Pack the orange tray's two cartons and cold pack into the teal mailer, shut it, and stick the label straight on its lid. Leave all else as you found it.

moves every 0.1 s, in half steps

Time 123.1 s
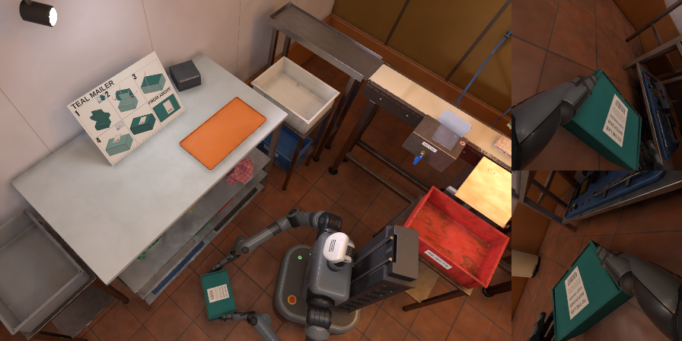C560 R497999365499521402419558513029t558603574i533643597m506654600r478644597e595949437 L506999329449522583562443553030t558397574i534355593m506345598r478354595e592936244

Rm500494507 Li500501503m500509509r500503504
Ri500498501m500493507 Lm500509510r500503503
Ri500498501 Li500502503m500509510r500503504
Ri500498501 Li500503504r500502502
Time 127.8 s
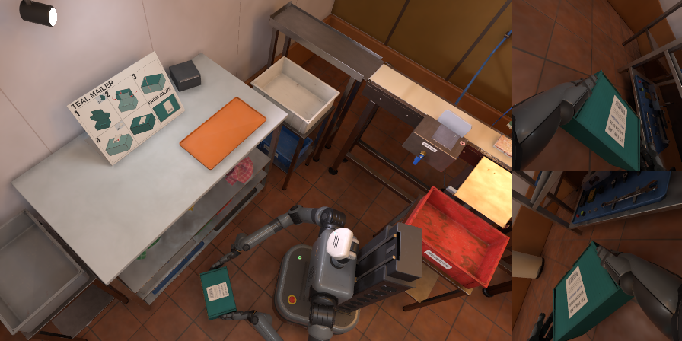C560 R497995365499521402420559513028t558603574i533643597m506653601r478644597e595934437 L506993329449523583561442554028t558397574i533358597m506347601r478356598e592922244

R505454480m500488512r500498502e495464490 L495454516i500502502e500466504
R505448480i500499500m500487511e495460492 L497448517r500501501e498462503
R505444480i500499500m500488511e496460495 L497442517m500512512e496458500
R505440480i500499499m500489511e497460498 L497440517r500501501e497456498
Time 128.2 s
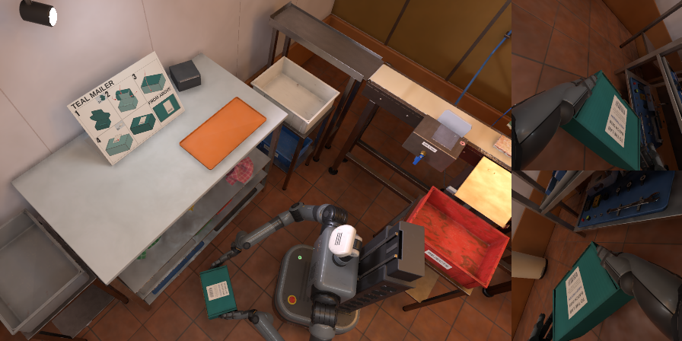C560 R497985365499521402420559514027t558603574i533641598m506651602r478643598e595925437 L506984328449523583561442554028t558397574i533357596m506347601r478355597e592913243

R507444481i500499499m500490510r500499501e496460495 L495444516e497460501
R507450481i500499498m500490510e495460492 L495448516m500512512e498462503
R505450480r500500501e494460491 L497448517e498462503
R505450480m500490510e494460491 L497450517r500501501e499462502
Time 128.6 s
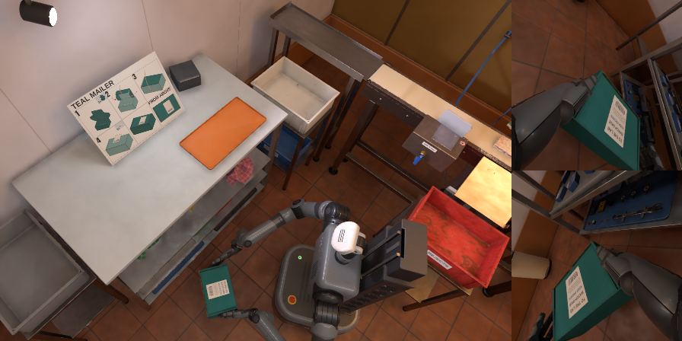C560 R497976365499521402420559513028t558603574i533642596m506653601r478644597e596916438 L506974329449523583561442554028t558397574i533357596m506347601r478355596e591903243

R504448482i500498500r500499501e495460492 L498450515r500502502e501462503
R504452482i500499500e495462490 L498452515r500502501e501464503
R504450482i500498502e496462491 L498452515r500502502e499462502
R504452482e496462491 L498452515m500513513e498464503
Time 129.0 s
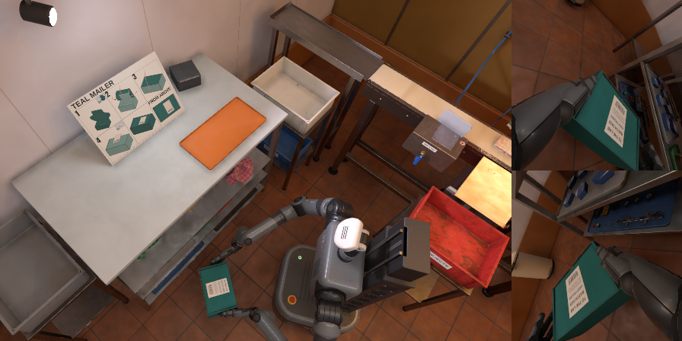C560 R497967365499521402420559513028t558603574i533642595m506653601r478644598e596907438 L506965329449523583561442554028t558397574i533357596m506347601r478356596e592894243

R504452482r500499500e495462490 L498452515r501503503e500464504
R504450482i500499503r500500499e495462492 L498452515r500502503e500464504
R504448482r500500499e495462492 L496450514r500502502e498462503
R504450482r500500499e496462491 L497452517r500502503e498464503
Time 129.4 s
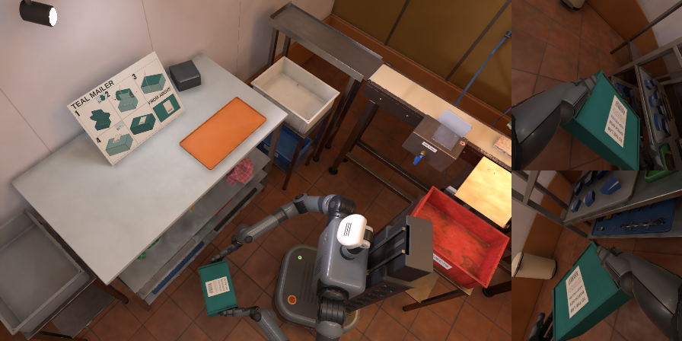C560 R497958365499521402420559513028t558603574i533642596m506653601r478644598e596898438 L506956329449523583561442554028t558397574i533358597m506347602r478356597e592885243

R505452480i499497504r500500499e495462490 L497452517r500502502e500464504
R505450480i499498503m500488512r500500498e495460492 L498448515e499462502
R505450480r500500498e495460492 L498448515m500513512e499462502
R507452481i499498503r500501496e495462492 L497452517e500464504
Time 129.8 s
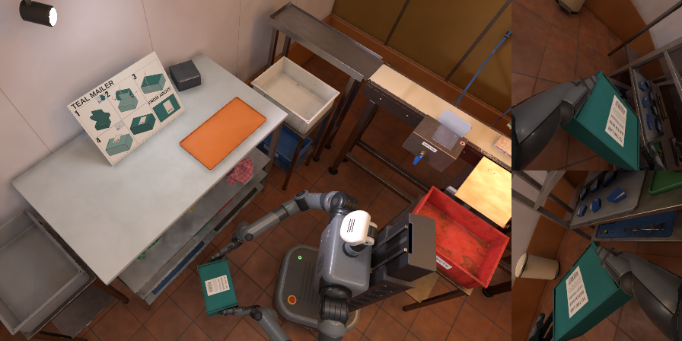C560 R497949365499521402420559513028t558603574i533642596m506653601r478644598e595889438 L506947329449523583561442554028t558397574i533358597m506347602r478356597e592876243

R506452483r500502495e496462491 L497452517e500464504
R504452482r500502495e495462490 L498452515e500464504
R505450480i499498503r500500499e495462492 L498450515e499462502
R507450481r500500501e495462492 L496450514m500512511e501464503
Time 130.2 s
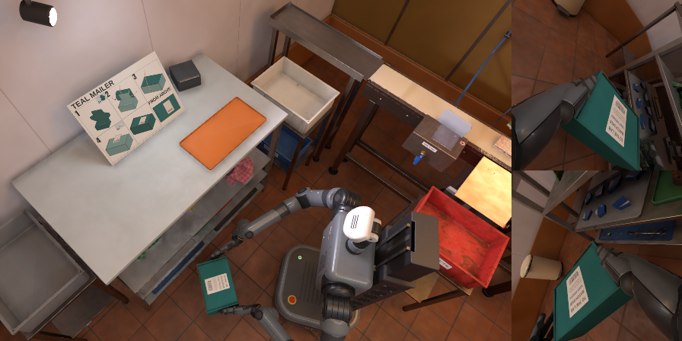C560 R497940365499521402420559513029t558603574i533643596m506654601r478646593e596881438 L506938329449523583561442554027t558397574i533358597m506347602r478356597e591867243

R506454483e494460491 L495452516i500501501e500466504
R504452482r500499502e494460491 L497450517e500464504
R504452482r500498503e494460491 L498450515r500501501e501464503
R507450481e495462492 L498450515e501464503
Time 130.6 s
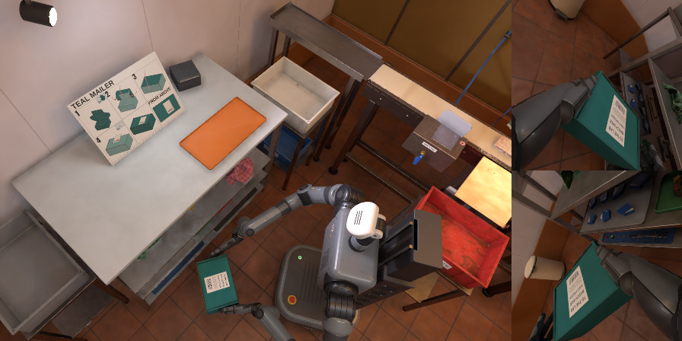C560 R497931365499521402420559513029t558603574i533644596m506654601r478645595e596872438 L506929329449523583561442554028t558397574i533357597m506347601r478356597e592859243

R506450483e495460492 L496450514e499462502
R506450483m500487512e495460492 L498448515m500512512e498462503
R504452482r500499502e494460491 L498450515e501464503
R504452482m500486513e494460491 L498452515e501464506
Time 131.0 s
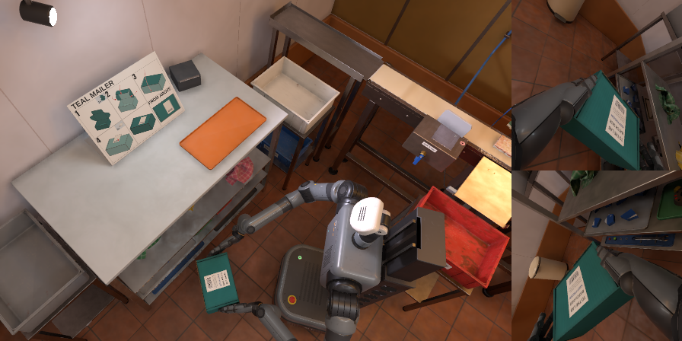C560 R497922365499521402420559513029t558603574i533643596m506653601r478645596e596863438 L506920329449523583561442554028t558397574i533357596m506347601r478356597e591849243

R506452483e495460492 L496452514e500464504
R506450483e495462492 L496450514e500464504
R506452483i499497502r500499501e495462492 L498450515e500464504
R504452482e495460492 L498450515e500464504
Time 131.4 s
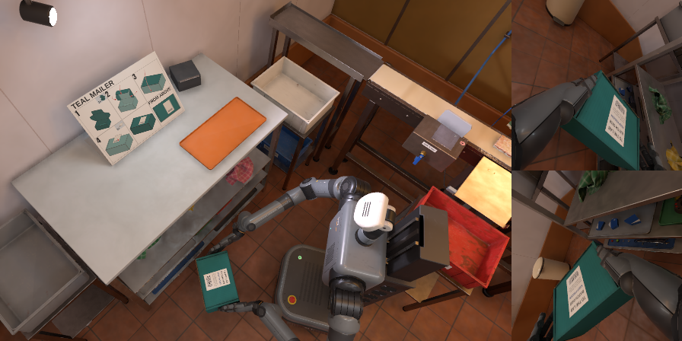C560 R497913365499521402420559513029t558603574i533643596m506653601r478645597e596854438 L506911329449523583561442554028t558397574i533357596m506347601r478356597e592840243

R504450482i499498501e495460492 L498450515e500464504
R506452483i499497503e495462492 L498452515e500464504
R506454483e495462490 L498454515e501466506
R506458483e494462487 L497458517e502468508
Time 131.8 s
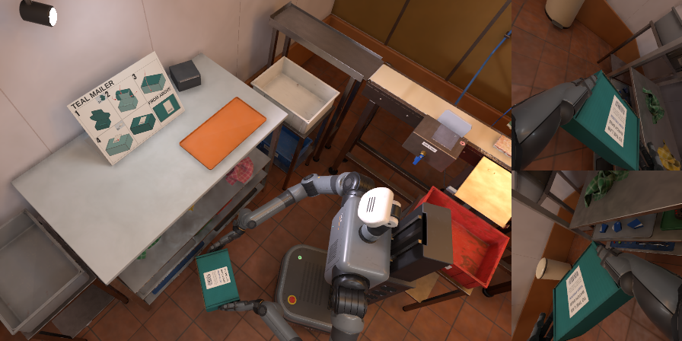C560 R497904365499521402420559513028t558603574i533642596m506653601r478645597e596845438 L506902329449523583561442554028t558397574i533357596m506347601r478356597e592832243

R507464481e492466486 L498464515e502472508
R507472481m500486513r500498502e493476489 L498470515r501501502e501480506
R505478480e495486490 L498478515e500490504
R504484482 L498484515m500513513
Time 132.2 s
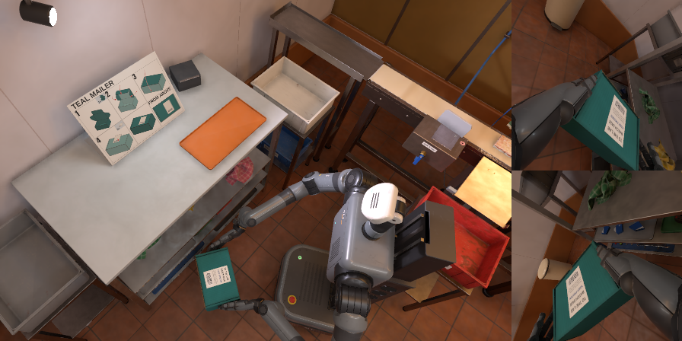C560 R497899365499521402420559513028t558603574i533642596m506653601r478644597e595839437 L506898329449523583561442554028t558397574i533357596m506347601r478355597e592826244

Li499502502
Ri499498503
Rr500499501
Ri499497504m500487513 Li499502503
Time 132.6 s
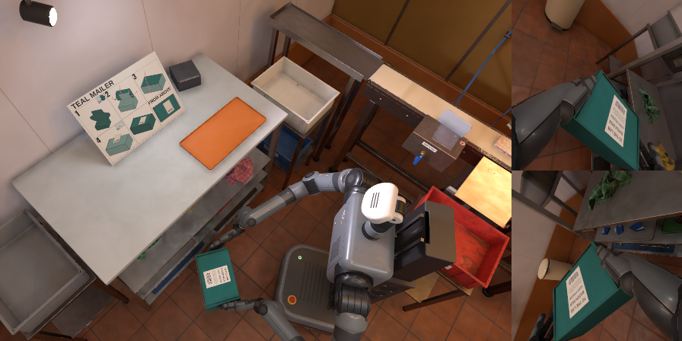C560 R497899365499521402420559513028t558603574i533642597m506653601r478644597e595839437 L506897329449523583561442554028t558397574i533357596m506347601r478355597e592826244

Ri499498503
R507490481
R507486481e495494492 L496484514e498498503
R507478481i499498502e494488491 L496476514i499502502e500490504
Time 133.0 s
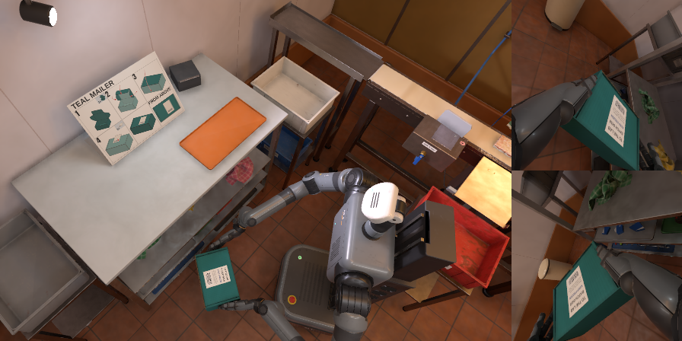C560 R497898365499521402420559513028t558603574i533643597m506653601r478644597e595838437 L506896329449523583561442554028t558397574i533357597m506347601r478355597e592826244

R504470482i499499502e495482490 L497470517e500484504
R505466480e495476490 L498466515e500478504
R507460481e494470491 L498460515e500472504
R507454481i499496504e495462492 L498454515e500466504
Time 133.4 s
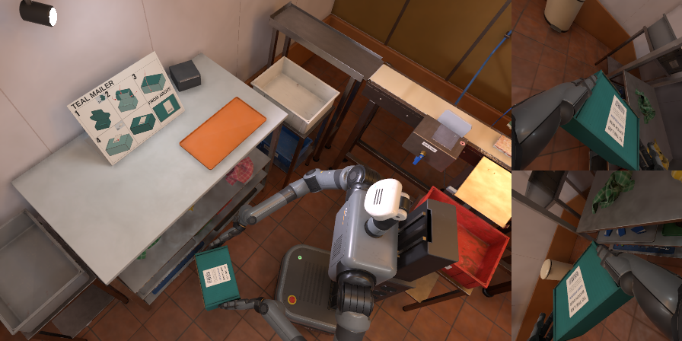C560 R497892365499521402420559513029t558603574i533643596m506653601r478644597e595832437 L506890329449523583561442554028t558397574i533357596m506347601r478355597e592820244

R506448483i499496505e495460492 L498448515m500513512e498462503
R504442482i499497503e496458495 L495442516r501502501e497458501
R505440480i499498502e497460498 L497440517m500514512e497458498
R507446481i499498501e498462496 L498442515r500501500e498460499
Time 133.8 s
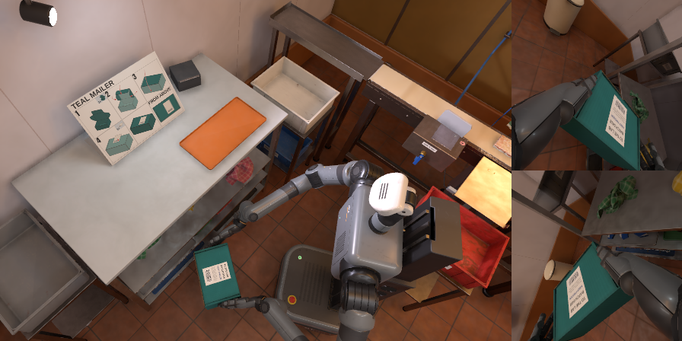C560 R497881365499521402420558514028t558603574i533642598m506652602r478644597e596823438 L506880329449523583561442554028t558397574i533357596m506347601r478356597e592810243

R507450481m500487512e495462492 L497448517r501502501e499462502
R507452481i500499500e494460491 L497452517r501502502e500464504
R507452481i500499500e494460491 L497452517r501501501e500464504
R507452481i500499499m500488511r500500501e495460490 L497450517m500513513r501501502e500462504
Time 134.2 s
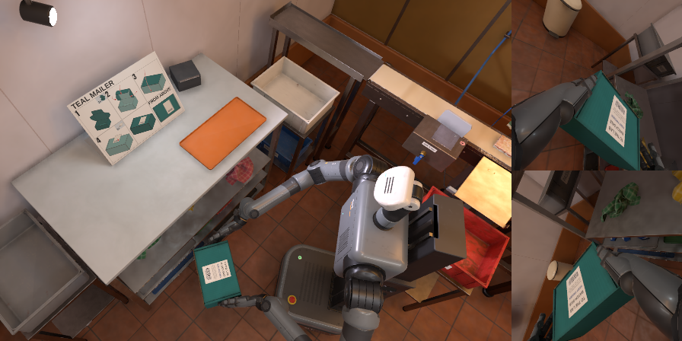C560 R497872365499521402420559514028t558603574i533642598m506652602r478644598e596814438 L506871329449523583561442554028t558397574i533357596m506347601r478356596e592801243

R505450480i500499499e495460490 L497448517r500501501e500462504
R505448480i500499498e494460491 L498446515e499462502
R507450481m500488511r500499500e495460492 L498450515r501502502e499462502
R507450481i500499498r500497503e495460492 L498450515r500501502e498462503
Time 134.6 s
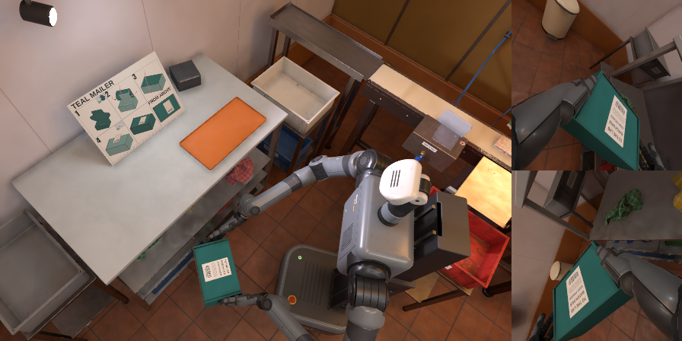C560 R497863365499521402420559513028t558603574i533642595m506653602r478644598e596805438 L506861329449523583561442554028t558397574i533357597m506347601r478356596e592792243

R507452481i500499499r500500499e494460491 L499450516m500514513r501502503e500464504
R505448480i500500499m500488511e495460492 L499448516r501501502e501462503
R505450480i500500502e495462492 L497450517i499501502r501502503e498464503
R506450483i500500502r500501498e495462492 L497452517r501501502e498464503
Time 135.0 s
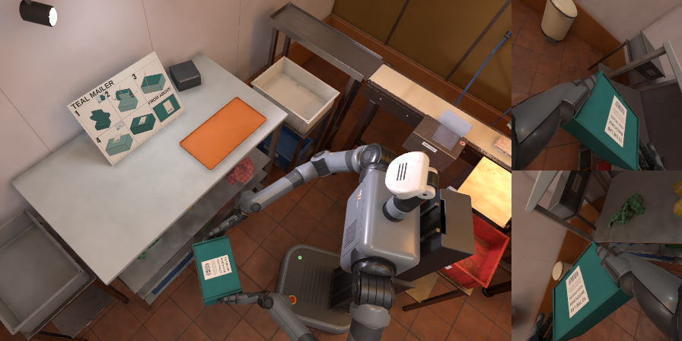C560 R497854365499521402420559514028t558603574i533643595m506653601r478644598e596796438 L506852329449523583561442554028t558397574i533357597m506347601r478356597e592783243

R506452483i500500502r500500498e496462491 L498452515e500464504
R505452480r500500498e495462490 L498452515e501464503
R505452480i500501500m500487512r500500498e495462490 L498452515i499504504e501464503
R507450481i500500501r500500497e495462490 L498452515r501501501e500464504
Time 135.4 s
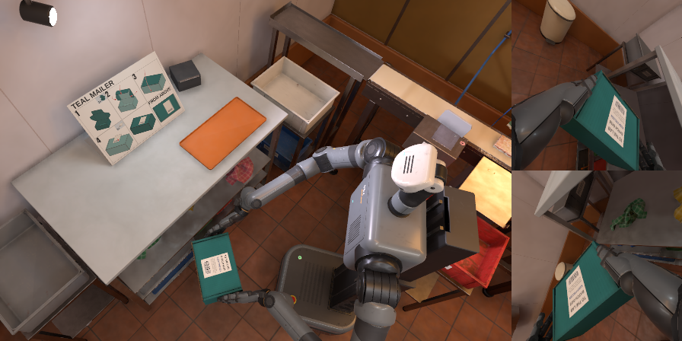C560 R497845365499521402420559513029t558603574i533644595m506653601r478644597e595787438 L506843329449523583561442554027t558397574i533358598m506348602r478356597e592774243

R507448481i500499502m500487513e495460492 L499450516i499503503e501462503
R506450483r500498499e495460492 L499450516i500500499e501462503
R504448482i500498503r500499498e495460492 L498448515m500513512e499462502
R505450480e495462492 L498452515m500512512e498464503
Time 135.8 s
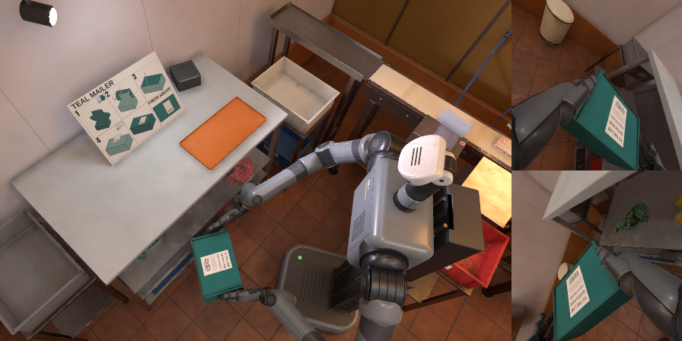C560 R497836365499521402420559513030t558603574i534644595m506654600r478644594e596778438 L506834329449523583561442554027t558397574i533358596m506348602r478356597e592765243

R506452483i500497503r500500499e495462492 L498452515e498464503
R506452483i499496505m500485515r500500502e495462492 L498450515e499464502
R506452483i500496504e495462492 L498450515i500500501e501464503
R506452483i500497503r500499504e495462492 L498452515e501464503
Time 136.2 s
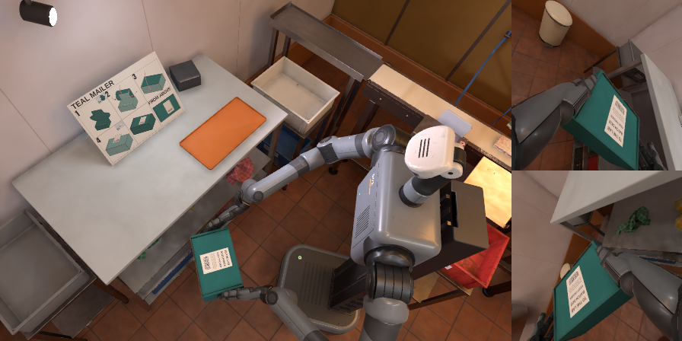C560 R497827365499521402420559513029t558603574i533643596m506653601r478644595e596769438 L506826329449523583561442554029t558397574i533357596m506346601r478355596e592756243

R506454483e495462490 L498454515i499501502e500466504
R507452481i500498502r500498503e495462492 L498450515i499501501e498462503
R507450481m500486513r500499501e495460492 L498450515e499462502
R506450483r500499502e495460492 L498450515i499501501r501502502e499462502
